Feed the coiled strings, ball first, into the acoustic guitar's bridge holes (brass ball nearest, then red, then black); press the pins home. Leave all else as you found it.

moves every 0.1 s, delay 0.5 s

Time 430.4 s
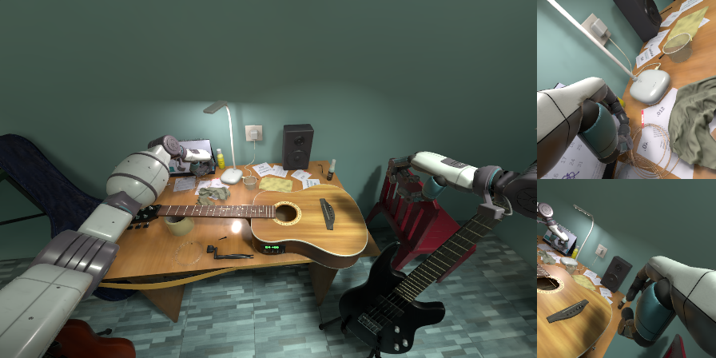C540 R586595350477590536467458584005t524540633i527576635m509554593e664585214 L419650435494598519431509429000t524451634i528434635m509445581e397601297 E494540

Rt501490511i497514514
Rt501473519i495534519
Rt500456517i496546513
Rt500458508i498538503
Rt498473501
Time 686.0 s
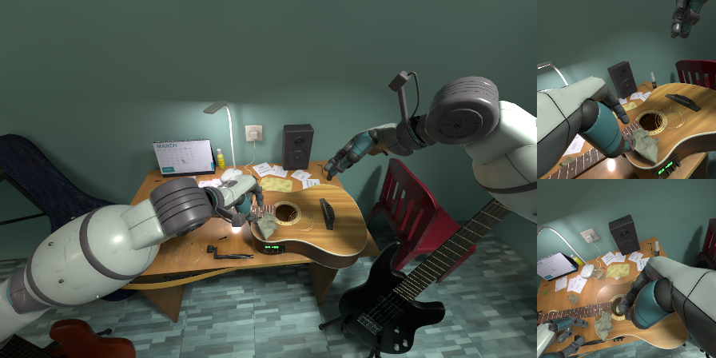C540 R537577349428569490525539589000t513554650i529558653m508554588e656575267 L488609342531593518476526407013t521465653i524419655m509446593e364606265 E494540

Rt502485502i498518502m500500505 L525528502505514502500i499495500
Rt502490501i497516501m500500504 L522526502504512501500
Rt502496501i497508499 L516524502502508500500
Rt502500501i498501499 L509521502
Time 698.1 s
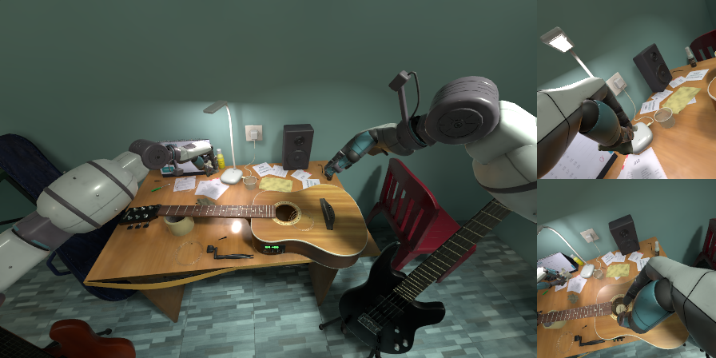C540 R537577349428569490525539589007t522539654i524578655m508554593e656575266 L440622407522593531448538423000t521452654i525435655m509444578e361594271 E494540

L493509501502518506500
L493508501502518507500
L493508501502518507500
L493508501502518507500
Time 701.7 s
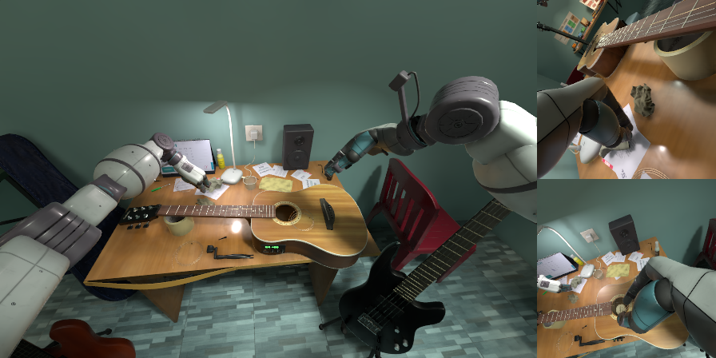C540 R537577349428569490525539589007t522539654i524578655m508554593e656575266 L422654410511596526409500541000t518450653i527438654m509445582e391586302 E494540

Lt502500499i500499500m500500501
Lt502508500i499491501m500500503
Lt502515500i499484501m500500505
Lt501514501i497485500
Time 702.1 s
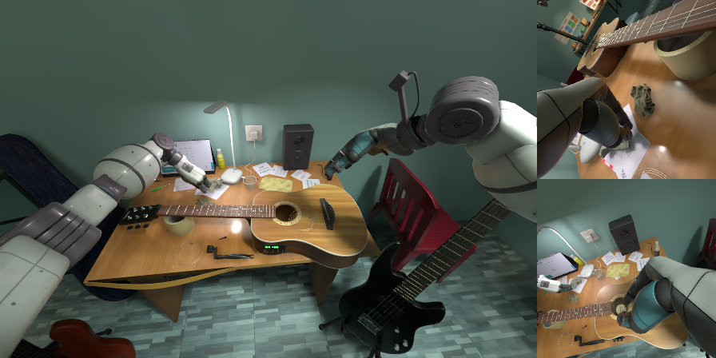C540 R537577349428569490525539589007t522539654i524578655m508554593e656575266 L422654410511596526409500541000t518450653i526435655m509446585e391586302 E494540

hold
Lt500503500
Lt501501500
Li500501500
Lt501500500
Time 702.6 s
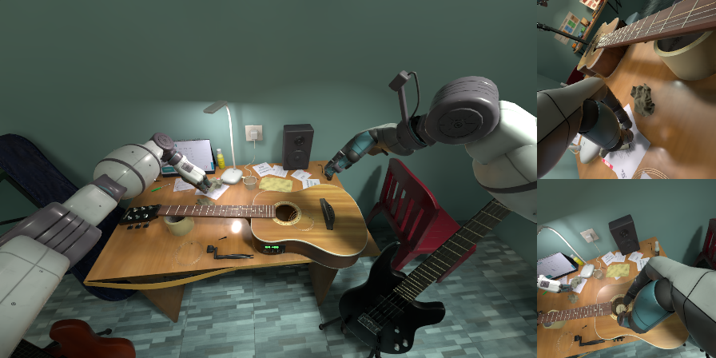C540 R537577349428569490525539589007t522539654i524578655m508554593e656575266 L422654410511596526409500541000t520456653i526428656m509446590e391586302 E494540

L500499500
L498490500
L495479500
L493470499
L493469498e487487498
L496470498e487487497
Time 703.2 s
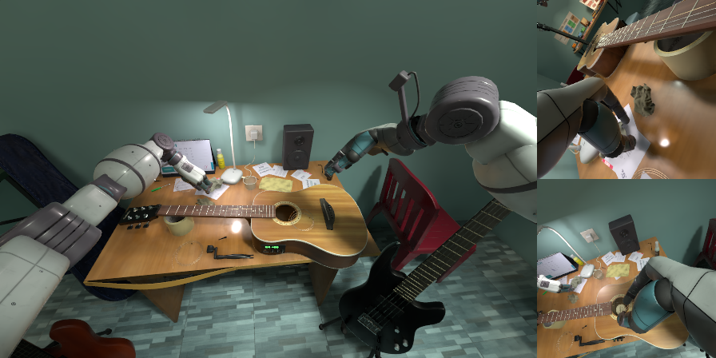C540 R537577349428569490525539589007t522539654i524578655m508554593e656575266 L422654410511596526409500541012t521465653i523419655m509446592e391586302 E494540

L499471496499498499500
L505473492497492497500
L509473490495486495500
L512475487494483493500
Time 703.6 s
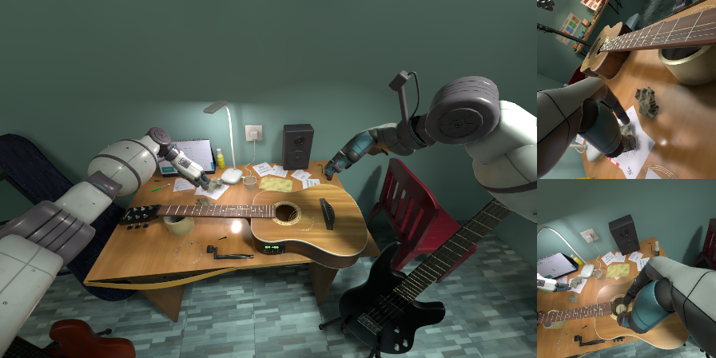C540 R537577349428569490525539589007t522539654i524578655m508554593e656575266 L420647409511596526409500541012t521465653i523419655m509446592e388584301 E494540

L514477485493482493500
L515476485493482493500
L516477485494482493500e478503479
L516476485494482492500e478502478
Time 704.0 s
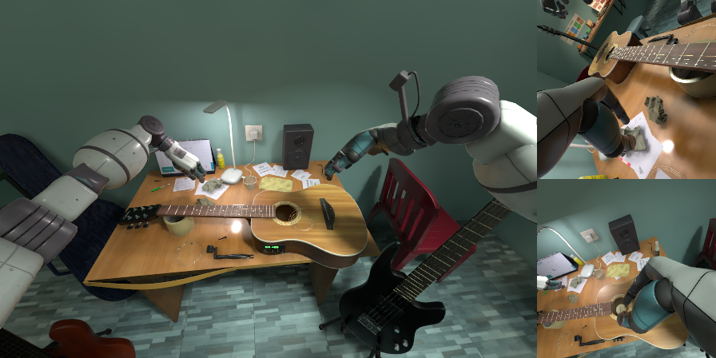C540 R537577348428569490525539589007t522539654i524578655m508554593e655575266 L420635407511596525407501536012t521465653i523419655m509446592e382581299 E494540

L516476484494482492500
L515477484494483492500
L515477484494483493500
L518478484494482493500
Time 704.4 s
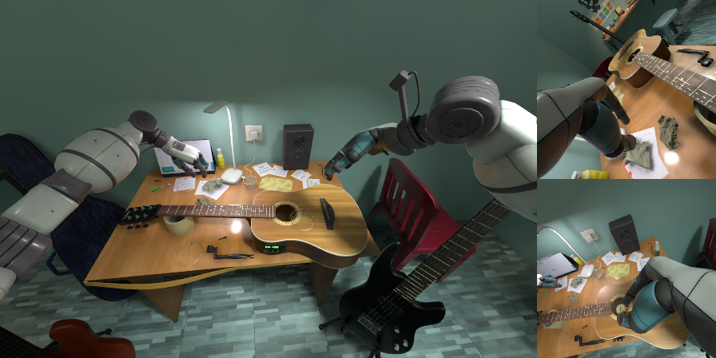C540 R537577348428569490525539589007t522539654i524578655m508554593e656575266 L426625402513597519401511512012t521465653i523419655m509446592e373583291 E494540

L522480482494482493500
L526484479495484493500
L531488477496486493500e486499483
L538493475497487494500
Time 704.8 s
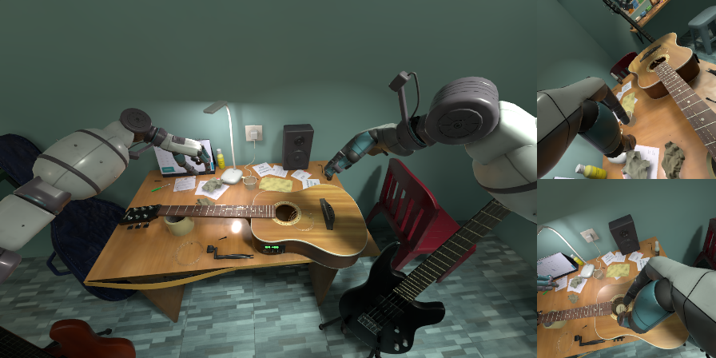C540 R537578349428569490525539589007t522539654i524578655m508554593e656576266 L432617396517597515402519489012t521465653i523419655m509446592e365584283 E494540

L543495473498488495500
L548498471498489495500
L549499470498489495500
L550501469498489494500
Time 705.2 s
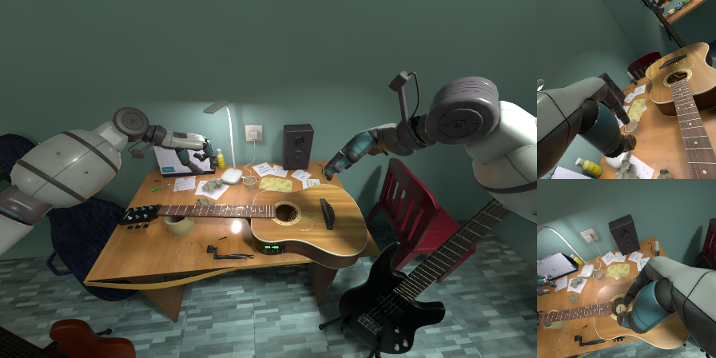C540 R537577349428568490525539589007t522539654i524578655m508554593e656575266 L441608388522597512411525461012t521465653i523419655m509446592e359584276 E494540

L551501469499489494500
L551500469499489495500
L551501469498489495500
L551501469498488495500
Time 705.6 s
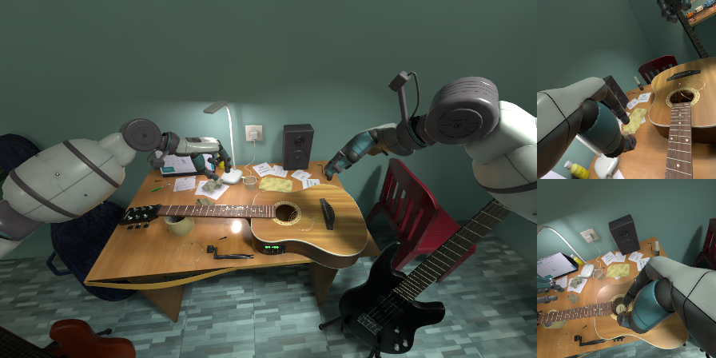C540 R537578349428569490525539589007t522539654i524578655m508554593e656576266 L456606379526596513420528447012t521465653i523419655m509446592e355584271 E494540

L551501469498488496500e528529512
L551500469498488496500
L549501470498489496500
L535501479499492497500
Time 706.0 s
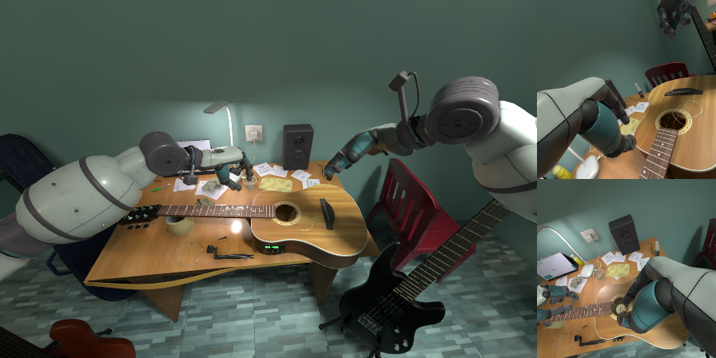C540 R537577349428569490525539589007t522539654i524578655m508554593e656576267 L479606365530594515434533433012t521465653i523419655m509446592e358589271 E494540

L516500490
hold
hold
hold
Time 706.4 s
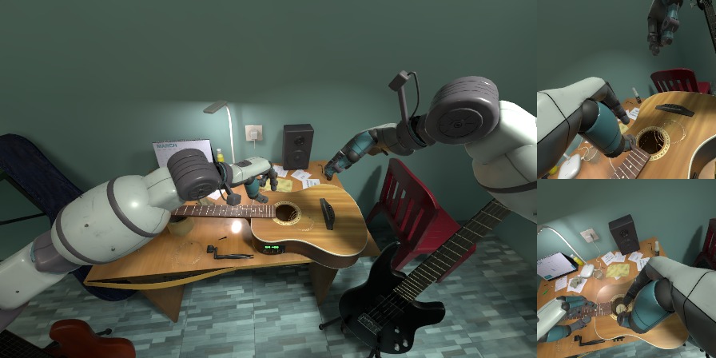C540 R537577349428569490525539589007t522539654i524578655m508554593e656576267 L499605353533592518448534422012t521465653i523419655m509446592e369601275 E494540

Li500499500
Lt499508502i498489502
Lt500525503i498472502
Lt500540500i498460499
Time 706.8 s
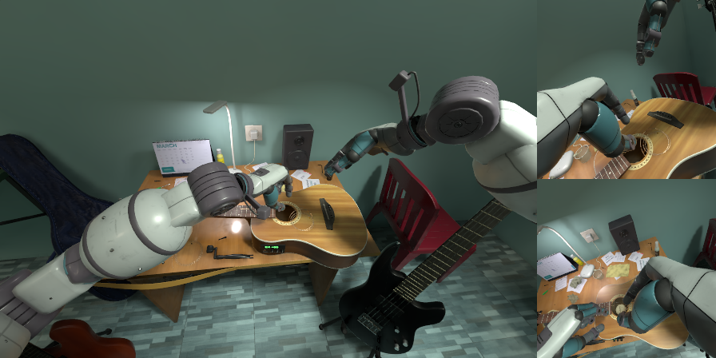C540 R537577349428569490525539589007t522539654i524578655m508554593e655575267 L508605348534592520455535418012t522465653i523419655m509446592e377608277 E494540

Lt501540497i500463496
Lt500527496
hold
Li500497499
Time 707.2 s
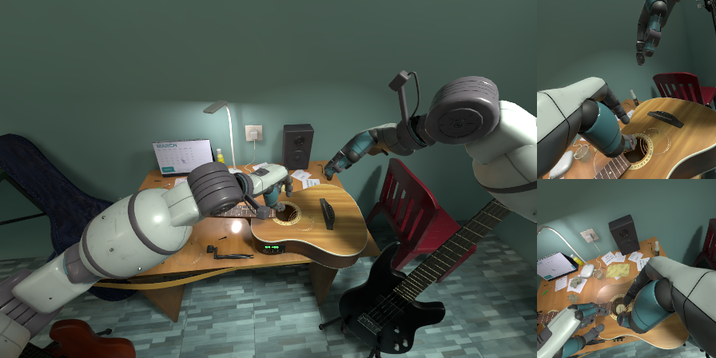C540 R537577349428569490525539589007t522539654i524578655m508554593e655575266 L508606348534592520455535418014t521466653i523417656m509446593e376608277 E494540

hold
L502497501499501500500t500498501i499502501
L506490504499503502500t500494502i499505502
L512489508498507504500t501491502i500509502
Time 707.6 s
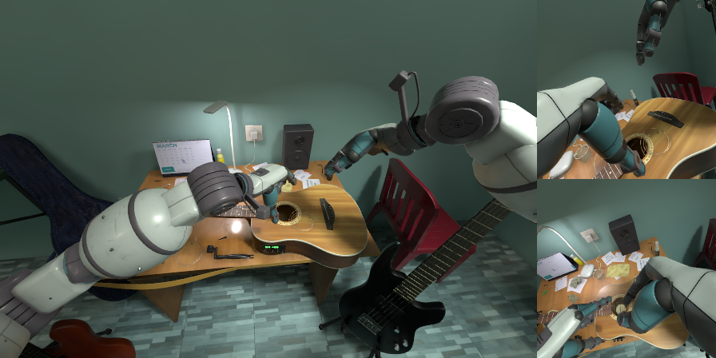C540 R537577349428569490525539589007t522539654i524578655m508554593e656575266 L508606348534592520455535418074t522506654i521376654m509446593e377608277 E494540

L521504513497512507500t500489501i500510501
L528521518496515509500t500489500i500510500
L532528519496516510500t500491499i500510500
L531528520496517510500t500491500i500510500e529484531
L530528519496517510500t500491500i500511498
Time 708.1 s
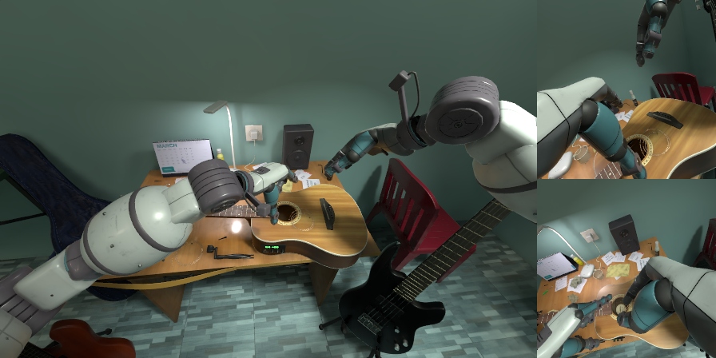C540 R537577349428569490525539589007t522539654i524578655m508554593e656576267 L509604348534592519453534419082t521512652i521373654m509446593e378606279 E494540

L527528517496515509500t500491498i501511492
L522527512497511507500t500490492i501510487
L514527508499507504500t501491487i502509484
L506527504t502491483i502509488
